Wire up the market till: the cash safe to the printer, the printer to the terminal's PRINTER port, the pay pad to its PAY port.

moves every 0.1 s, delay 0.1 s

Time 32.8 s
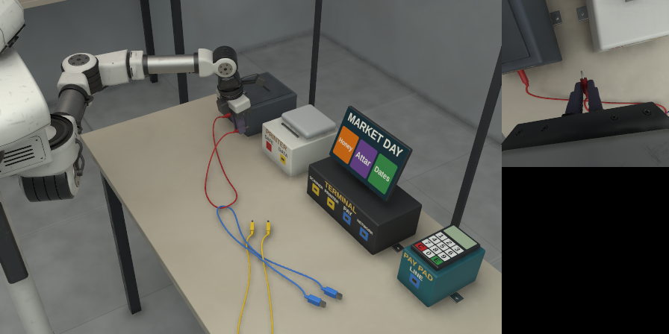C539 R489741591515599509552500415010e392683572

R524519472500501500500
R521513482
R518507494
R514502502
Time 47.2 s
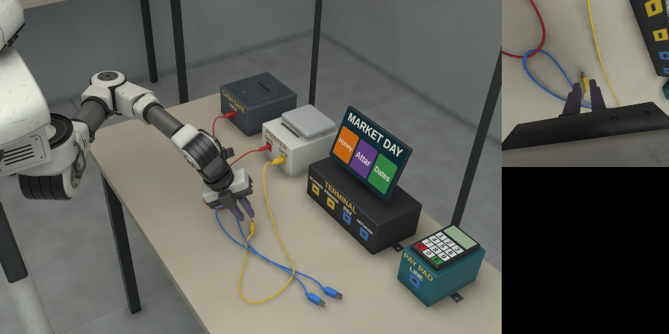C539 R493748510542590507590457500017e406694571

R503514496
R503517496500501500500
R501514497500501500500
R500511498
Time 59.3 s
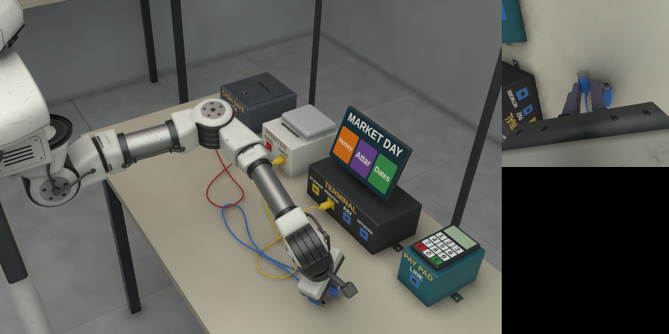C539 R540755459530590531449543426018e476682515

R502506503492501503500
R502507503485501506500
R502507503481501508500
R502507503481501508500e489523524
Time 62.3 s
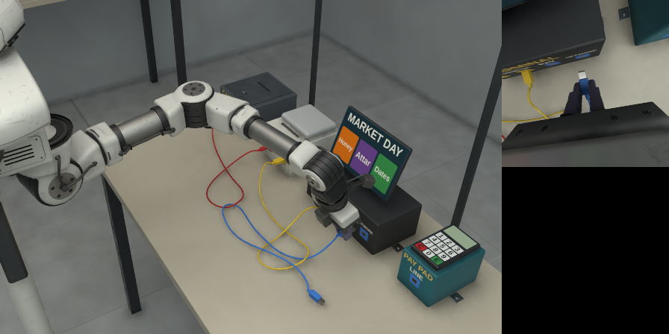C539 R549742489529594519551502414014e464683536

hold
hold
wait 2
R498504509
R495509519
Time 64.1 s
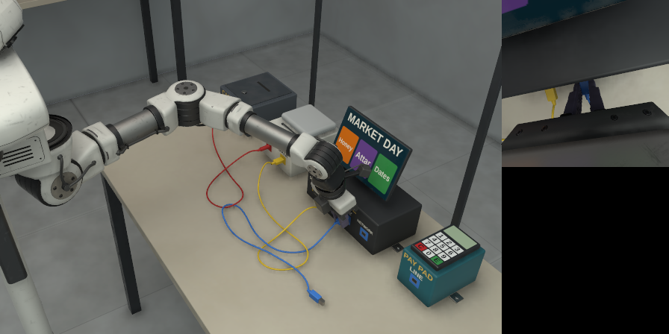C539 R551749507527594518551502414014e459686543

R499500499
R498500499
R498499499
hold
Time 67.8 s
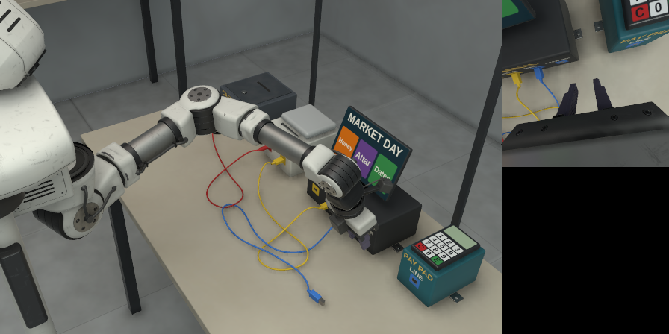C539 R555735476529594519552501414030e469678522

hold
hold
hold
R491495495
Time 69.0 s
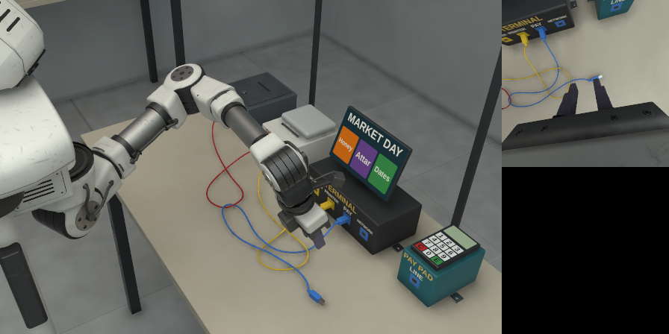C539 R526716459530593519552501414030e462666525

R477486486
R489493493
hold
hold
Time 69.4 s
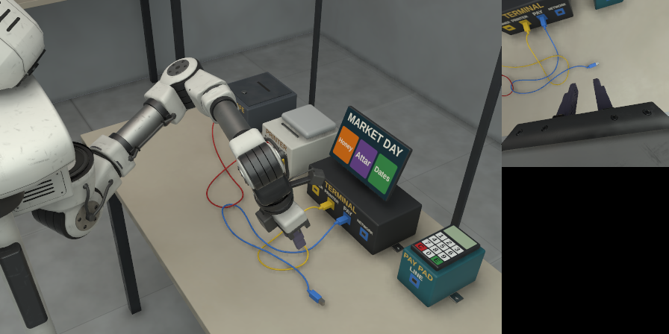C539 R517711454530594519552501415030e462662524

R500500500
hold
R499500499
R498502498499500501500
R496504495497500503500e500500500
R493506492495500505500e499499501
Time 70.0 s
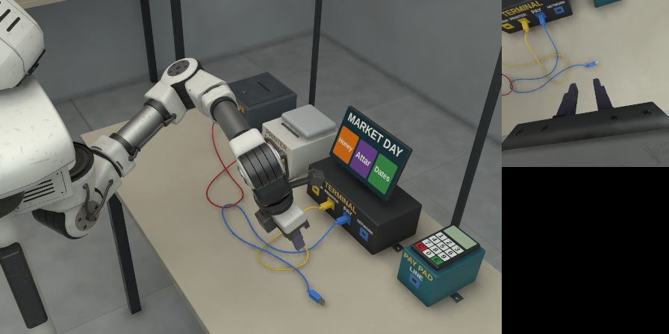C539 R517711453529594518552501414030e462662524

R491506490494500506500e498499502
R488508487492500507500e498500501
R486509484490500508500e498500501
R483508481489500509500e497499502
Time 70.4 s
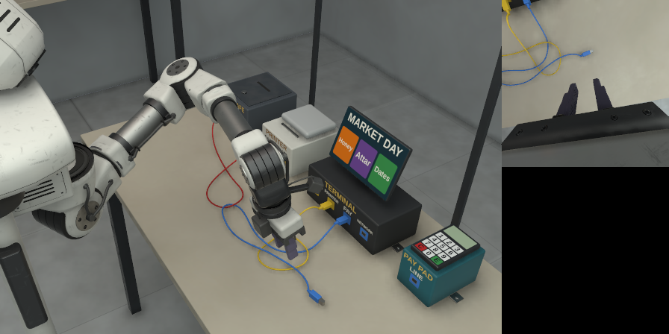C539 R513714448520598508552497415030e461662524

R481507478487499511500e497498502
R479506475485498512500e497499502
R478504473483496513500e497500502
R476501470482495514500e496499503
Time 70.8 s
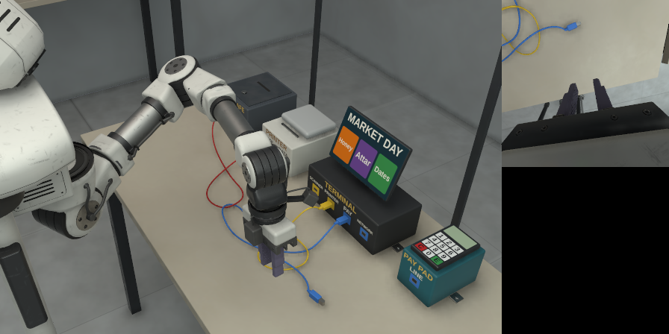C539 R504717439505599489555489417030e460661524

R476496468481494516500e496499503
R477491466479492517500e496499502
R480486465478490517500e495499503
R484481464478487518500e495498503
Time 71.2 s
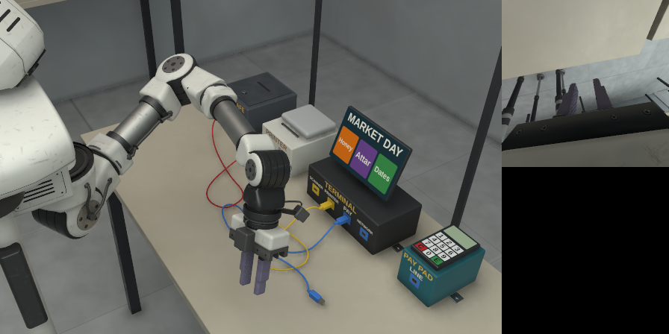C539 R495715425485591461567480428030e459660525

R488475464477485519500e495499503
R495471466476483520500e494499504
R503467469476480521500e494499504
R512464472477477522500e494499504
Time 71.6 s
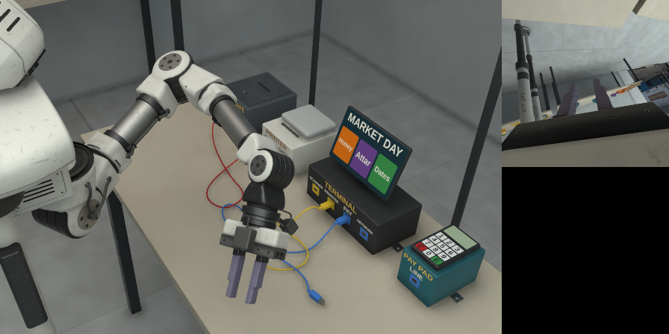C539 R491704410476567430586481452030e456659526

R521463476478475523500e494500504
R530465483479473523500e493499504
R536468491480472524500e493499504
R535471497481473526500e493501505
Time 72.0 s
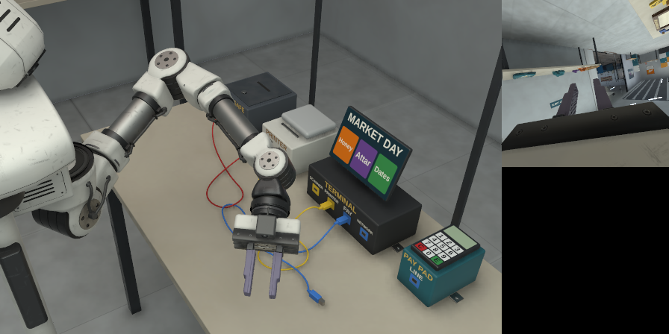C539 R501689402490536407600503491030e454658527

R527475501482477529500e493505506
R519479504483481531500e492507507
R517482507483483532500e492508508
R517486509483484533500e493508507
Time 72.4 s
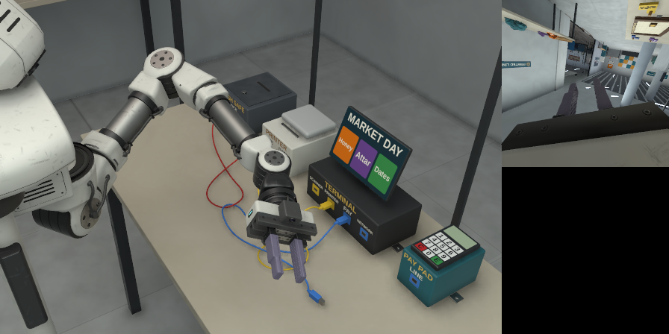C539 R512679402512512401588545516030e451659530

R519491512484485534500e492508508
R521497513485484535500e493508507
R530507513489481537500e498507504
R542520509495478538500e508505498
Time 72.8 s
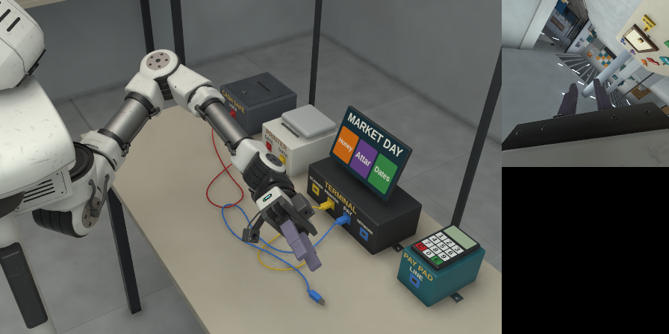C539 R520677407532501405550585518030e448662533

R547528506501477535500
R543532507504477533500
R535533509505477531500
R528533512505477531500
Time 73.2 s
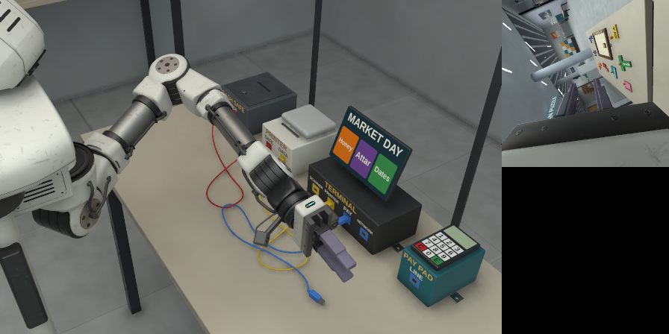C539 R538689411555524420495597526030e453663530

R523531518504476531500e514496489
R519528528502474531500e509496492
R515524538500471532500e505499496
R509521542498470531500e502499498
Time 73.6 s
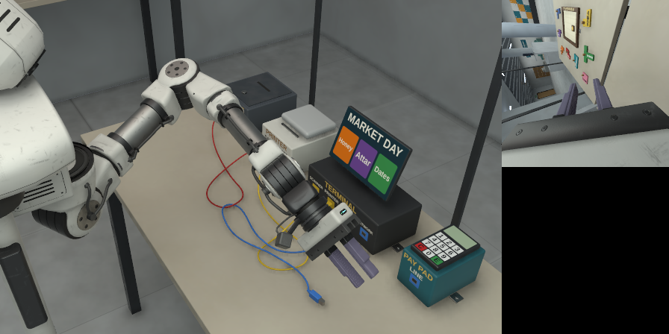C539 R547701420562554443445582518030e459664526

R502518540498471529500e500497499
R496516538498472528500e501499499
R490513534499474526500e501499499
R486510531499476524500e501500499
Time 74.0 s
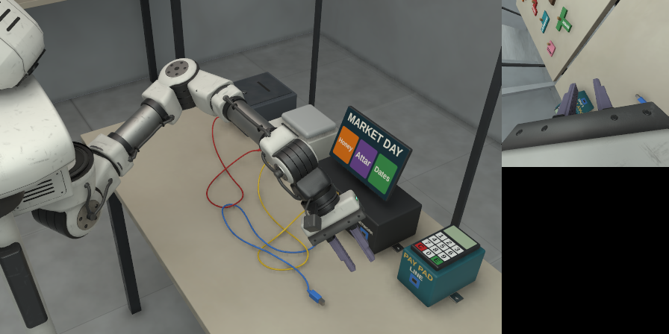C539 R547709436553577465415551485030e459664526

R484508527500478522500e501499499
R483505524500480521500e502499498
R483503520501483519500e502499498
R483502518501485517500e501500499
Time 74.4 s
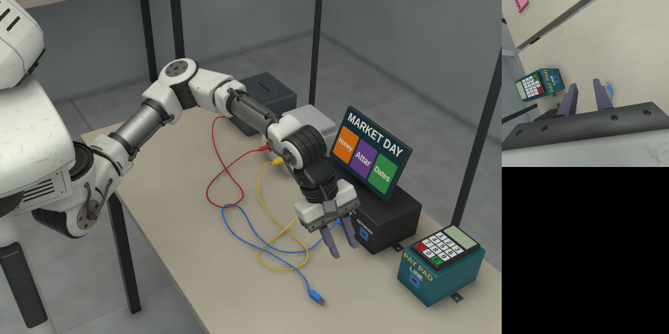C539 R541712447535591478412523457030e459664526

R483501515501487514500e500499499
R485499513501488512500e500500500
R487498511502490511500e501499499
R489499508502493509500e501499499
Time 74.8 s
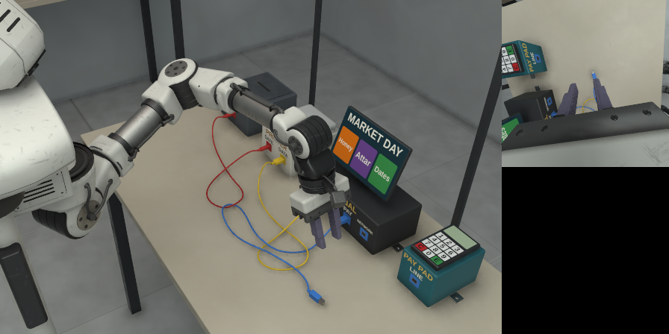C539 R534712453519597484419507442030e459664526

R491499506501495507500e501500499
R494499504500496505500
R497499503
R498500501501499501500
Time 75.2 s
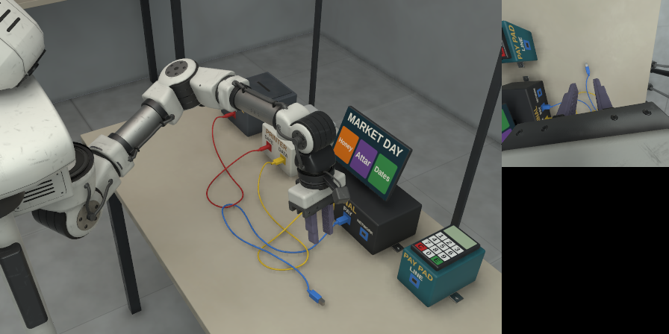C539 R531711456511598486423500436030e460663526

hold
R500500500500500500500
hold
R501501500500500500487
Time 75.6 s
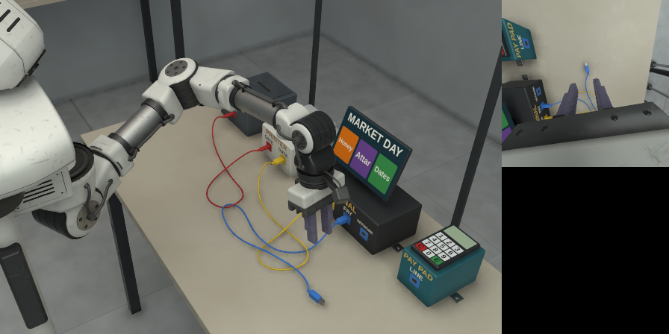C539 R530711456511598487424500436030e460663526

R500508499502500498500
R500518498505500496500
R501530497508500494500
R501540496511500492500e507500495
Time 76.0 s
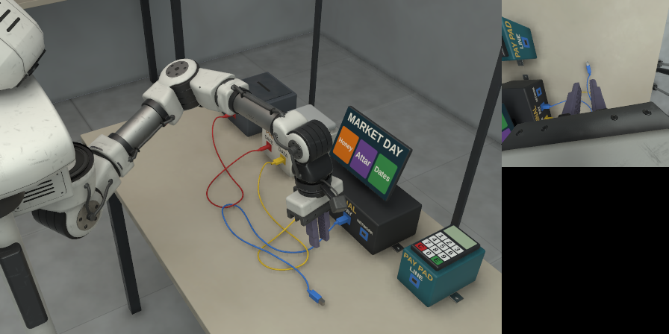C539 R530716455515599491424506436017e460664526

R501548495513499490500e511499491
R501551495514499489500e515500487
R501548495513499489500e518503485
R501542496512499490500e519505484
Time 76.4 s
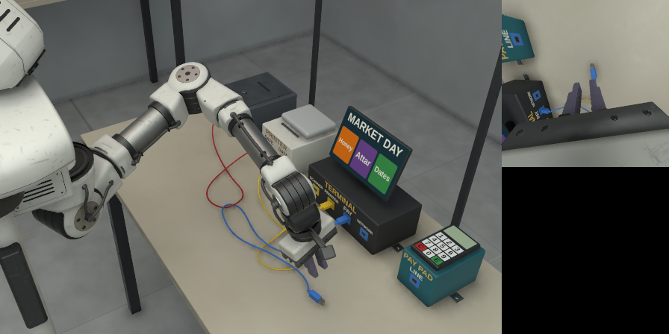C539 R531736454528595510427528438017e465664522

R500531497509499493500
R500520498506499496500
R500509499503500498500
hold
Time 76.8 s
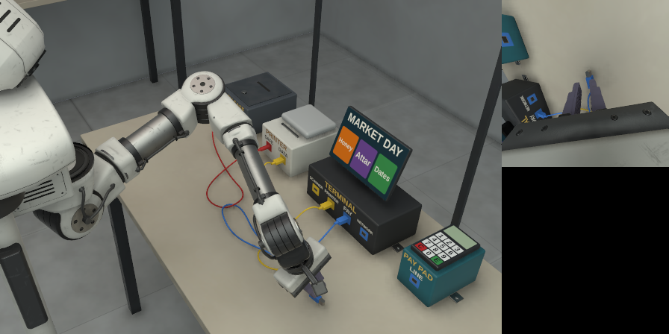C539 R531748452536591521431541441017e471666516

hold
R500500500
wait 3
R497507502
R495514504
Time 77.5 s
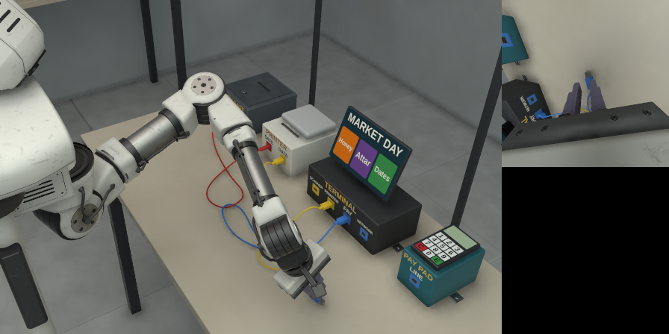C539 R531748452537590522431542442017e472667516

R495516504
R497515502
R499511501
R500508501e501502500
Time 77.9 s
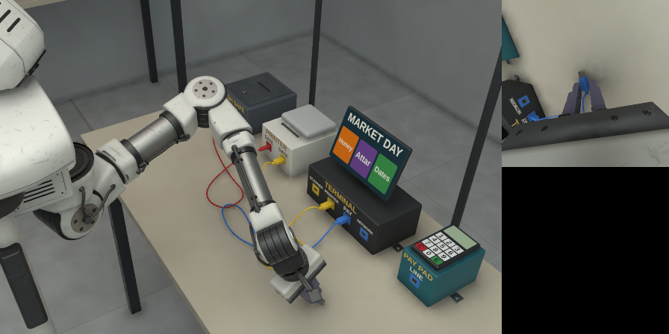C539 R529754454537590522431542442017e472670517

R502506502
R505505504
R507506506
R507507506
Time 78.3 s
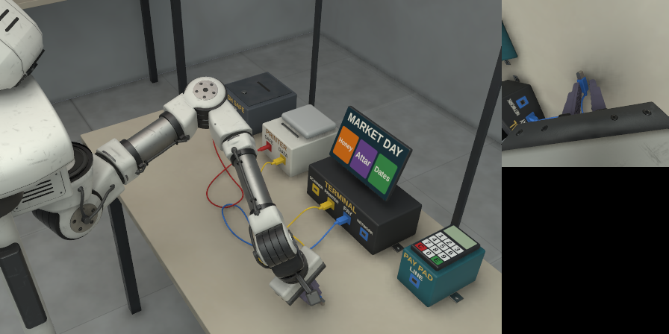C539 R530755454537590522431543442017e472670517

R505508504
R503508503498501502500
R504507503492501505500
R504508503487501510500
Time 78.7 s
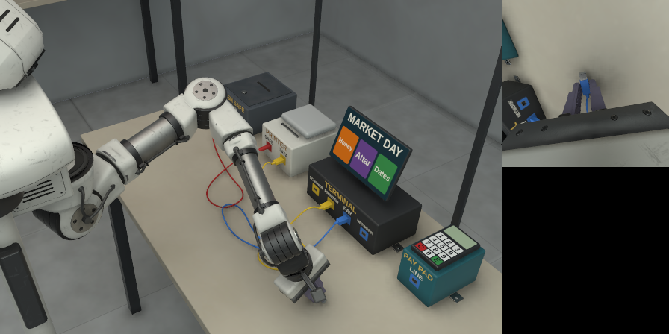C539 R532756456537590521430542442017e472671518

R503508502484501512500e487516517
R503508502484501512500e488516515
R503508502484501512500
R502507502485501511483
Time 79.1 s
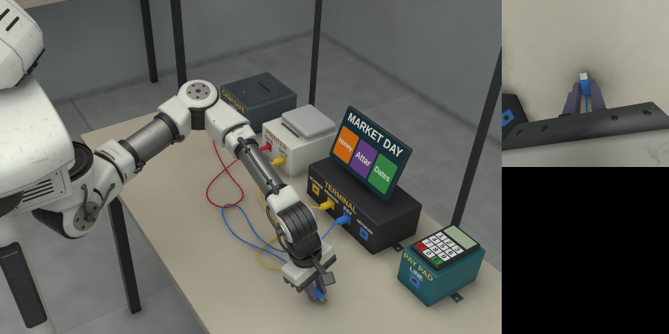C539 R532757456522598501424517437017e467676524

R502506502490500506500
hold
hold
R501505501500500500500
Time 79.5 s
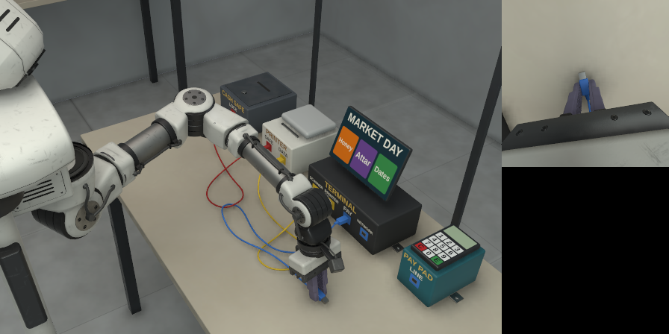C539 R532757456512598486423500436014e464683527

hold
hold
R501495501
R502484502500498500500
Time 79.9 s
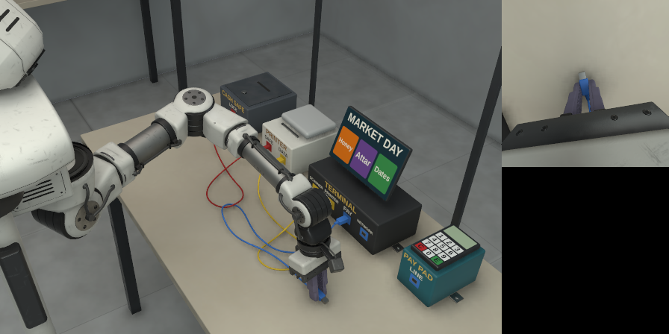C539 R532757456512598486423500436014e464683527

R505470502500493499500e497482500
R509464504499486499500e497479499
R514472506498479498500e498482498
R518485508498474497500e499488498
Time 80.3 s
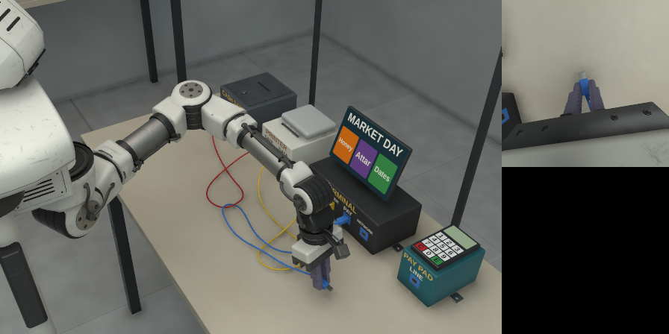C539 R534747457514598487430500429014e463677527

R519491508498472497500e501490497
R518491508498471497500
R518491509499471496500
R519492509500472496500
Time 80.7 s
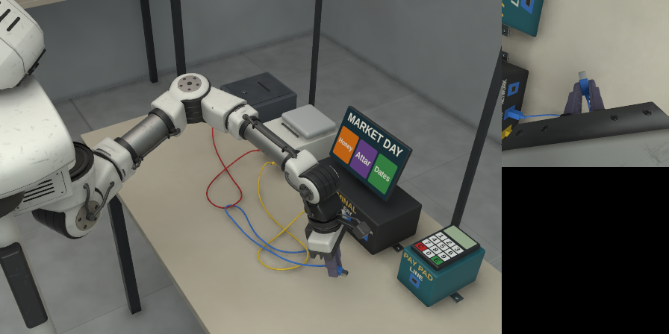C539 R542742461522597491463500407014e463672526

R519493510500472496500e507490491
R519493511500471496500e508488489
R520494512500471496500e509490488
R521496511501472496500e512493486
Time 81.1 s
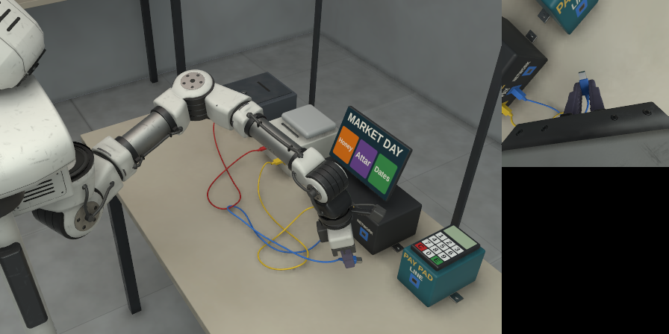C539 R549739464528596500498501400014e466668522

R520499511501474496500e513496486
R518500511501476497500e513498486
R514501509501482498500e511499488
R510501506501488498500
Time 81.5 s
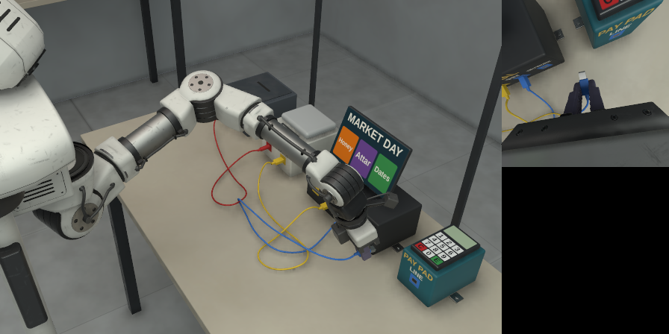C539 R558738470531594515541501409014e471666517

R505500503501494499500
hold
hold
hold
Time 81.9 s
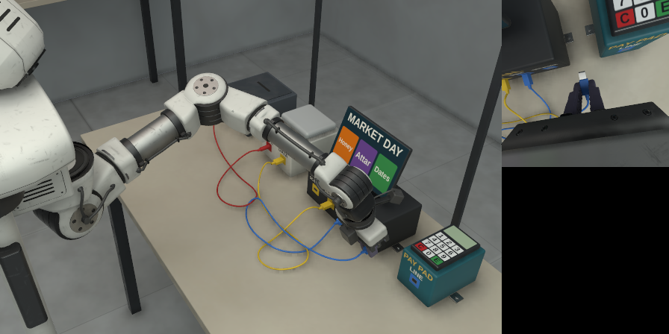C539 R561738472530593519551501414014e473666514

hold
hold
hold
R505504492
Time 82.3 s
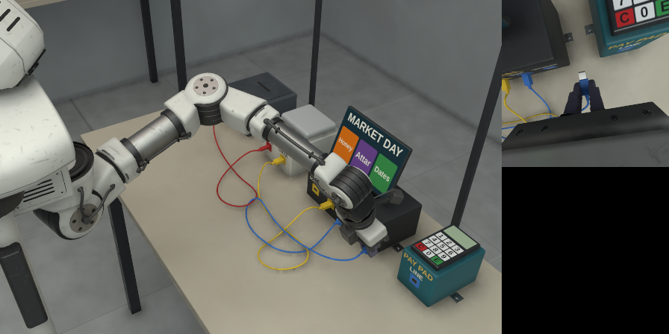C539 R561738472530593519551501414014e473666514

R512509484
R519515476
R524518472499500499500e524515473
R526518469e524514469
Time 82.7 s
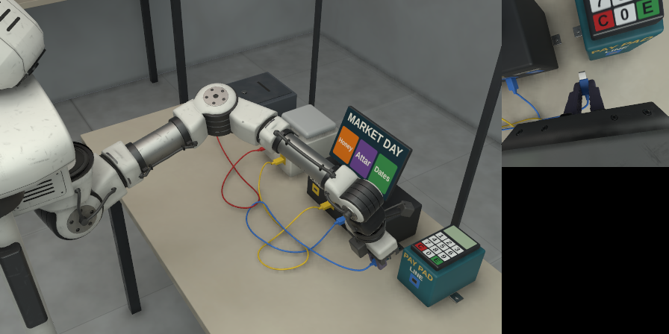C539 R566742464530594519551501414014e478670509

R525517471
R522512481
R518508493
R514503501
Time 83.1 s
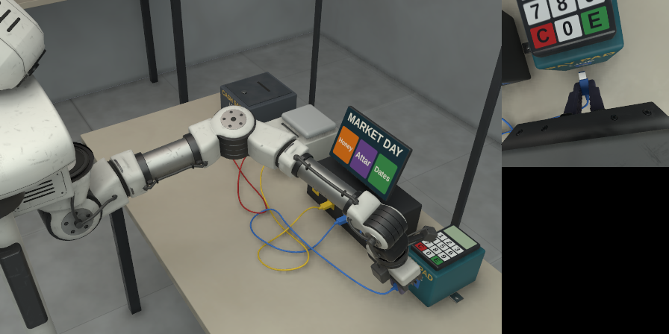C539 R576748455530593519551501414014e487676497

R512501505
R512499507
R514499507
R512499506500500499500
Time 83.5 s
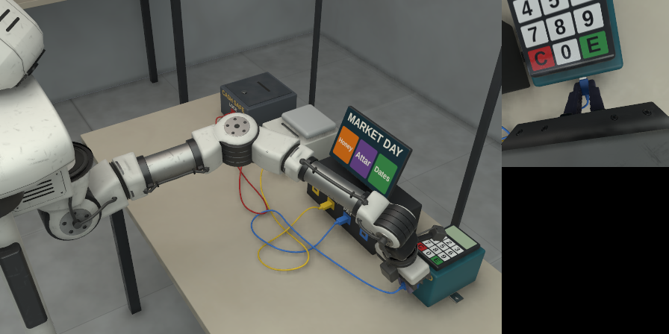C539 R580749456529594518551501414014e489679494

hold
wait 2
R503499501
R500500499
R499499498
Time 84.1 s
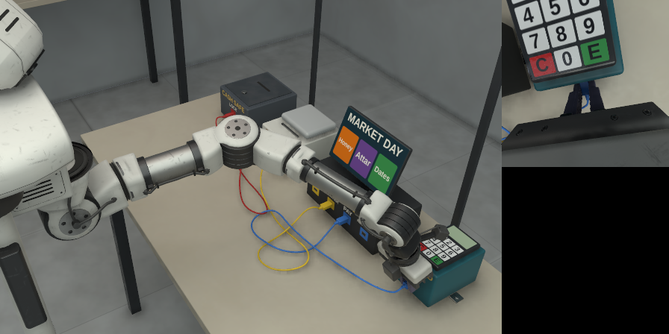C539 R581749457529594518551501414014e489680493

Re500497500
hold
hold
R499499499500500500516
